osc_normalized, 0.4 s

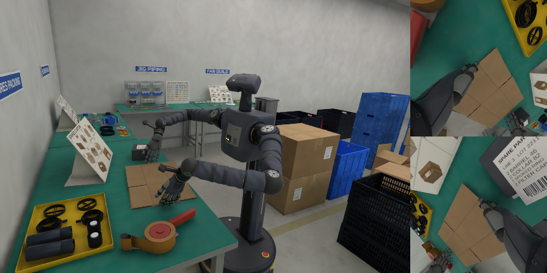R 504 -268 104, 32 93 -20, 29 -29 -91, 29, tips 56 104 74, 26 144 97, 6 151 104, -16 144 98, -40 123 85. L 571 108 106, -3 -98 -21, -27 -20 94, 29, tips 56 -104 74, 26 -144 97, 6 -151 105, -18 -145 97, -40 -123 85. Base. Camera 909 999 625, -49 -81 -30, -86 51 5

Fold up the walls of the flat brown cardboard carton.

[0.022, 0.129, 0.021, 0.000, 0.000, 0.000, 0.38, 0.000, 0.000, 0.000, 0.000, 0.000, 0.000, -0.009, 0.008, -0.005, -0.007, 0.003, -0.007, 0.000, 0.000, 0.000, -0.014, -0.091, -0.006, -0.004, 0.003, 0.006, 0.38, 0.000, 0.000, 0.000, 0.000, 0.000, 0.000, -0.006, -0.006, -0.009, 0.000, 0.000, 0.000, 0.000, 0.000, 0.000, 0.000, 0.000, 0.000]
